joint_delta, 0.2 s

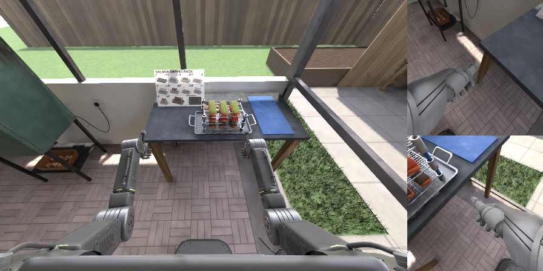R joints 18 6 -4 79 6 -71 93, 588 -201 101, 35 60 -72, 26 -80 -54, 0, tips 54 80 67, 20 68 88, 4 71 93, -11 66 89, -27 57 76. L joints 19 10 6 76 11 -71 81, 587 283 101, 35 -60 -72, -26 -80 54, 0, tips 54 -80 67, 19 -68 88, 4 -70 94, -11 -66 89, -27 -58 76. Torso joints 929. Base. Head 0 49. Camera 134 -1 756, 66 0 -75, 0 -100 0

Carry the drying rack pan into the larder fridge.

R501499499499499500501500t499501500i500500500m500500500r500500500l500500500 L501500500498501501499500t501500500i500500500m500500500r500501500l500499500 B502464491
